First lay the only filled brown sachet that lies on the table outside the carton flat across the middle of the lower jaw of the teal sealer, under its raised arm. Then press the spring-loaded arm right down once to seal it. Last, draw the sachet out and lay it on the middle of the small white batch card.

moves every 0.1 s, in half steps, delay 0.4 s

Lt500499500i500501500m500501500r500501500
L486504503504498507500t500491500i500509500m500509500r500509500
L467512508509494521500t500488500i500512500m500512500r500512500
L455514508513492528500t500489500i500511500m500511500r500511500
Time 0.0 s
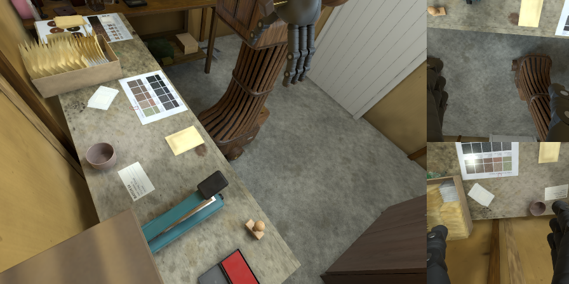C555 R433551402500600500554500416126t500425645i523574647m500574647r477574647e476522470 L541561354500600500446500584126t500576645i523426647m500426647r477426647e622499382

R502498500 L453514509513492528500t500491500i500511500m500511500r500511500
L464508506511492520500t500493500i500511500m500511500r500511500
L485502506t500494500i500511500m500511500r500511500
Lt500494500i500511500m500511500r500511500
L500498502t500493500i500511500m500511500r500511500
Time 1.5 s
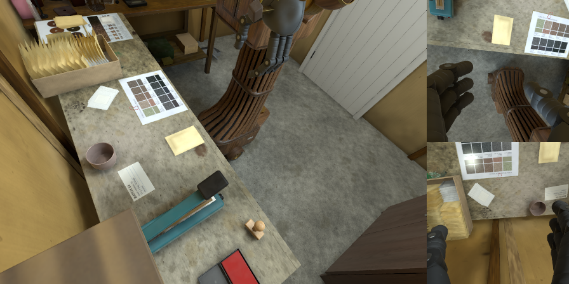C555 R433551402500600500554500416126t500425645i523574647m500574647r477574647e476523470 L529564357477597511443477579064t500543645i523461647m500461647r477461647e624506377

L479516523521496510500t500496500i500502500m500502500r500502500
L478516528523494511500t500498500i500499500m500499500r500499500
L476516530525494511500t500498500
L472516531529494512500
L469514534534492513500
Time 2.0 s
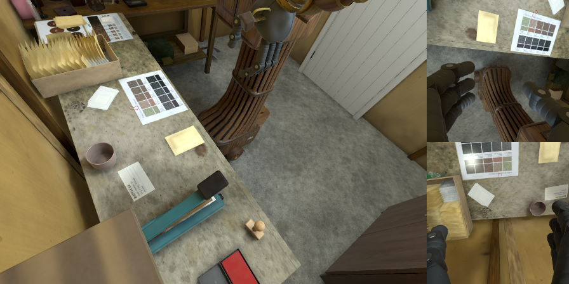C555 R433551402500600500554500416126t500425645i523574647m500574647r477574647e476523470 L525568361471593522443464574061t500542645i523463646m500463646r477463646e624509374

L469512536536490514500
L469510536538488514500
L466508532542486515500
L466504530544484515500
L465500528548482514500
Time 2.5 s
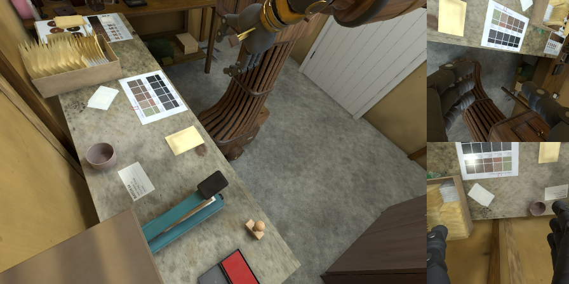C555 R433551402500600500554500416126t500425645i523574647m500574647r477574647e476523470 L516572372457577547444437554060t500540645i523462646m500462646r477462646e623520368

L467498524550480511500
L467498518554478510500
L470498511556478510500
L469498501557476508500e505570495
L472498492561474505500e506568499
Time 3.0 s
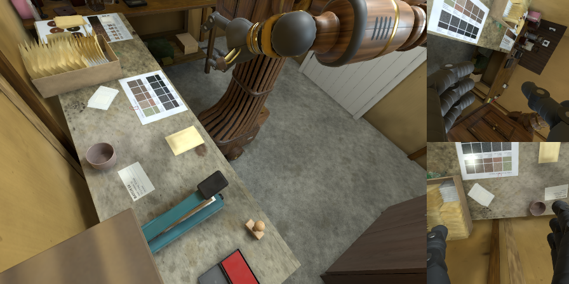C555 R433551402500600500554500416126t500425645i523574647m500574647r477574647e476523470 L506572380440545566448415511060t500540645i523462646m500462646r477462646e624537362

L474504483564472502500e509576504
L476510477566472501500e510582508
L483518469567472499500
L485528460569472497500
R500500500 L488540456570472494500
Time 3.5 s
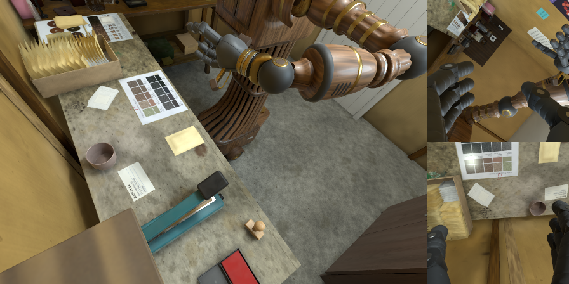C555 R433551402500600500554500416126t500425645i523574647m500574647r477574647e476522470 L498571379422503563458424451060t500540645i523462646m500462646r477462646e626558361

R498500500e503492503 L492552457574472491500
L498564455575474489500
L502574456575474487500
R502500502 L507586459574474483500
R502500500 L507596468574478481500
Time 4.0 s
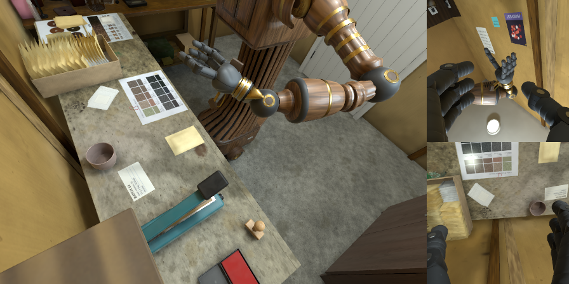C555 R433551402500600500554500416126t500425645i523574647m500574647r477574647e476522470 L494580367408474530476476406060t500540645i523462646m500462646r477462646e630582368

L502604475571480480500
L496604484566482477500
L490594494558484475500
L483578498548488475500
L480566501540490477500
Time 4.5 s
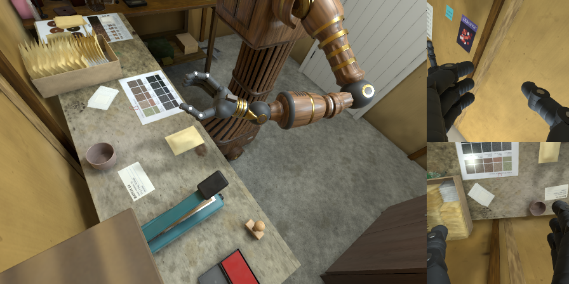C555 R433551402500600500554500416126t500425645i523574647m500574647r477574647e476522470 L495606356402482491499547412060t500540645i523462646m500462646r477462646e634602382

L479556499533492476500
L481548496529492475500
L480540494527490475500
L482536494525488476500
L487532495523488476500
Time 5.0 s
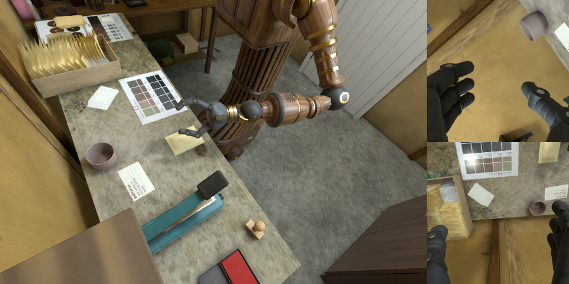C555 R433551402500600500554500416126t500425645i523574647m500574647r477574647e476522470 L491626355403509478521577440060t500540645i523462646m500462646r477462646e631615392

L488528494522486479500
L491526496522484479500
L493522497522484481500
L494520499522484481500
L496518501522484481500
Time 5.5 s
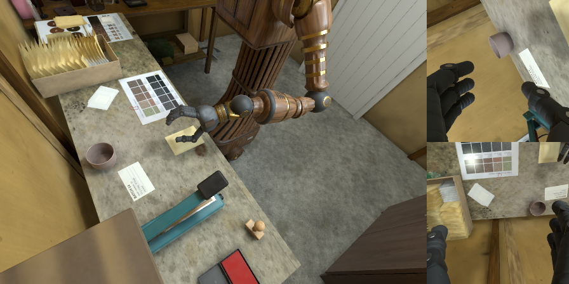C555 R433551402500600500554500416126t500425645i523574647m500574647r477574647e476522470 L486639353412538473546582466060t500540645i523462646m500462646r477462646e618627398

L498514500520484481500
L500512502519482483500
L501510506519482483500
L504508507519482483500
L504506507517482484500
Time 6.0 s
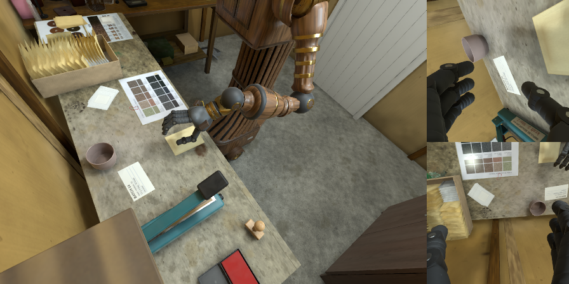C555 R433551402500600500554500416126t500425645i523574647m500574647r477574647e476522470 L485644353424557470562577489060t500540645i523462646m500462646r477462646e608632400

L504502509517484486500
L504500509517484486500
L506500509515484486500
L505500511514486489500
L505498513512486489500
